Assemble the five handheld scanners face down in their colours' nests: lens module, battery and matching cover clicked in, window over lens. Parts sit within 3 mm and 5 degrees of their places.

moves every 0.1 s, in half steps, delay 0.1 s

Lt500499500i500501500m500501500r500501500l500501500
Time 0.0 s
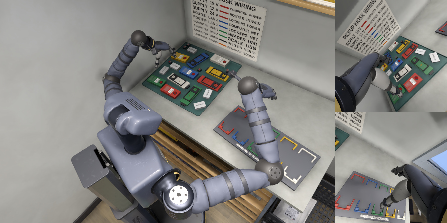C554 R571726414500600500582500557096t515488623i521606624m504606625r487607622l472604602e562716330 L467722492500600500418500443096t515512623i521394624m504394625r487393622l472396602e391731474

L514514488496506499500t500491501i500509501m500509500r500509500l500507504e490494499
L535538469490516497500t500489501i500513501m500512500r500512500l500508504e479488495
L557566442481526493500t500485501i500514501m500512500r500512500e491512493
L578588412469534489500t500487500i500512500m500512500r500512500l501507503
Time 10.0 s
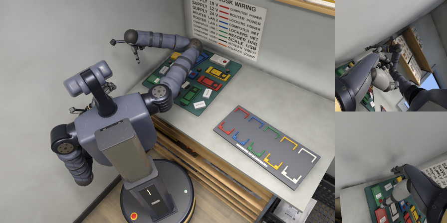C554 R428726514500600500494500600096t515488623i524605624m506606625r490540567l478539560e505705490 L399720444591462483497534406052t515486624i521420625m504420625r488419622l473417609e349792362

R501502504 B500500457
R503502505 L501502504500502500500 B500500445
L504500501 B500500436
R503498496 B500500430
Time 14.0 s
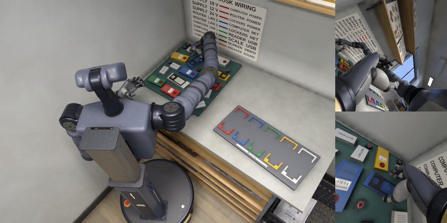C554 R511779556500600500440500580067t515506625i524588626m506588625r490540566l479539560e522727460 L431720446572462442452534419052t515486624i521420625m504420625r488419622l473417609e350792398

R502528500
R500524500
R500518500
R500510500
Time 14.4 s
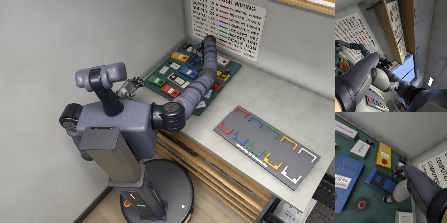C554 R511785556500600500440500580067t515506625i524588626m506588625r490540566l479539560e519730461 L431720446572462442452534419052t515486624i521420625m504420625r488419622l473417609e350792398

hold
hold
Rt500503500i500497500m500496501
Rt500510499i500489499m500488500
Rt500510500i500489500m500488500
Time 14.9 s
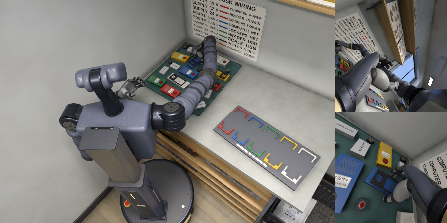C554 R511785556500600500440500580060t515509625i524584626m506584626r490540566l479539560e519730461 L431720446572462442452534419052t515486624i521420625m504420625r488419622l473417609e350792398

Rt500510500i500489500m500489500
Rt500506500i499498500m500498499
Rt501520497i499493499m500492497r500500498l500500498
Rt502533493i498487498m500487496r500500497l501500497
Rt503535491i498484497m500484495
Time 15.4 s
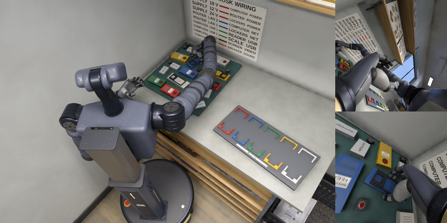C554 R511785556500600500440500580054t515511625i524580626m506580625r490540566l479539559e519730461 L431720446572462442452534419052t515486624i521420625m504420625r488419622l473417609e350792398

Rt503536491i498481497m499481495r500500497l501501497
Rr500500497
Rt502535491l500500498
Rm500481495r500500497l500500498
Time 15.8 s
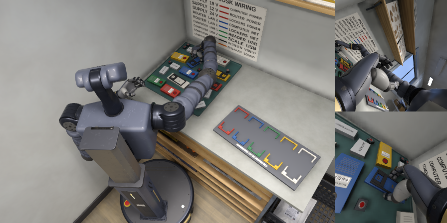C554 R511785556500600500440500580052t515513625i523580625m506580625r490540561l479540555e519730461 L431720446572462442452534419052t515486624i521420625m504420625r488419622l473417609e350792398

hold
R500496500r500501497l500501498
R500480500
R502458498
R509434491502506500500r500501498l500501498
